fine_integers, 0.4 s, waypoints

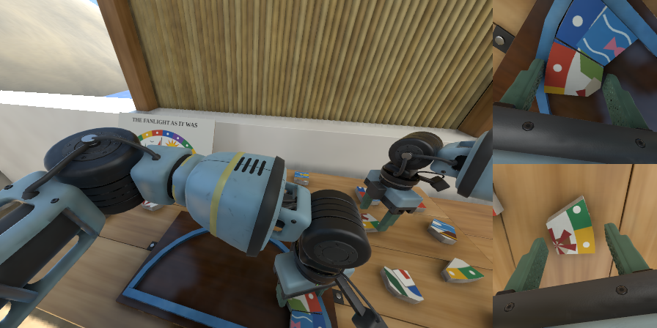R 559 -328 50, 0 0 -100, -100 -8 0, 65. L 365 -89 38, 0 1 -100, -28 96 1, 67. Base. Camera 229 6 425, 83 6 -55, 7 -100 0
55890,-32807,4972,23066,-21321,-51,6453,36492,-8948,3757,4384,-31103,-122,6697,0,0,0

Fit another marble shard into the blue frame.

56273,-32506,3056,23067,-21318,-52,6453,37373,-3242,7029,6525,-30653,-104,6697,-10,-2,2
